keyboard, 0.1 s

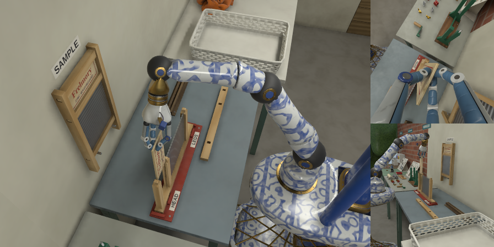R -108 866 563, -11 88 -46, -96 2 27, 2, tips 0 -10 147, 6 6 146, -6 5 146. Base. Camera 1291, -1 80 60, 100 1 0

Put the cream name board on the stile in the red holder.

> a1 f2 z6
